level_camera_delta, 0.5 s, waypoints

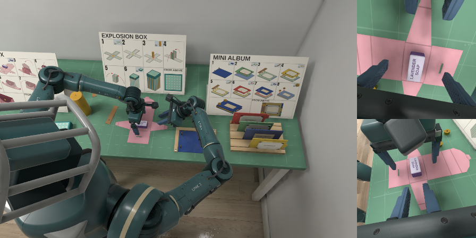R -108 981 601, -74 66 8, 10 0 99, 26. L -211 1016 611, -1 100 1, -18 0 -98, 110. Base. Camera 1056, -2 85 52, 100 3 0

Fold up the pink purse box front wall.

R500500500 L497490468499599500500 B500500500
